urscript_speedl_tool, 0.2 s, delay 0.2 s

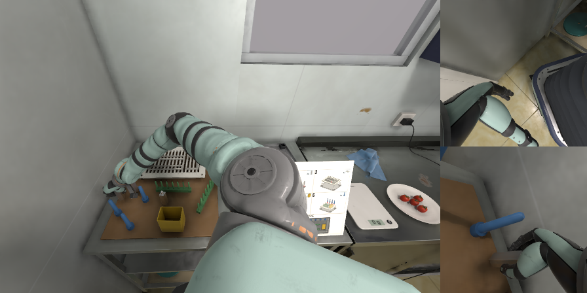R -411 643 423, -9 94 33, -97 0 -26, 22, tips 13 22 104, 18 56 105, 4 57 105. L -186 959 -304, 68 72 13, 73 -68 -1, 81, tips 13 10 103, 18 -89 104, 3 -90 105. Base. Head -66 40. Camera 1497, 2 66 75, 100 -3 0

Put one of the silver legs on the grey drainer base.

speedl(in_tool([0.000, 0.000, 0.000, 0.00, 0.00, 0.00]), a=5) # right
rq_move(247) # right
set_thumb([-0.005, -0.007, 0.001]) # right
set_index([0.000, 0.010, 0.001]) # right
set_middle([0.000, 0.007, 0.001]) # right
speedl(in_tool([0.000, 0.000, 0.000, 0.00, 0.00, 0.00]), a=5) # left
rq_move(0) # left
set_thumb([0.000, 0.000, 0.000]) # left
set_index([0.000, 0.000, 0.000]) # left
set_middle([0.000, 0.000, 0.000]) # left
set_base([0.000, 0.000, 0.00])
set_head([0.00, 0.00])
